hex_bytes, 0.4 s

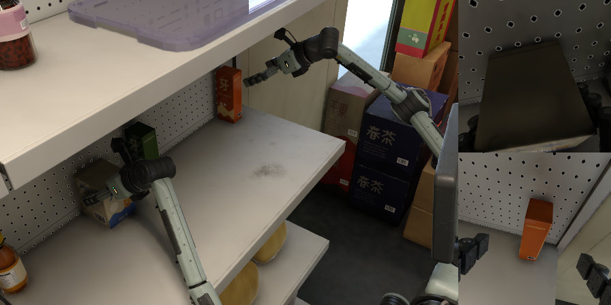R 64 586 1148, -70 56 45, 54 0 84, 116. L -313 695 790, -64 60 47, 59 0 81, 85. Camera 766, -1 60 80, 100 2 0

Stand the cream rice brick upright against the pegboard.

8008008008008008000157F680280880080080000C
